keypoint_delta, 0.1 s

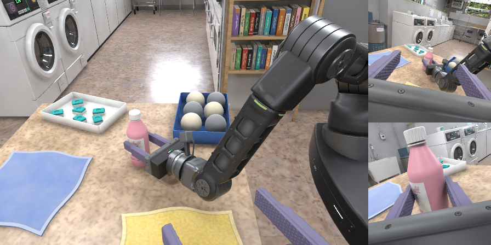R -137 462 610, -74 5 67, 67 0 74, 57. L 37 259 195, -43 7 90, 90 3 43, 110. Camera 537, -1 55 83, 100 2 0

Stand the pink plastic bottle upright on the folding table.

R501502500490500489506499509 L500500500500500500500500500
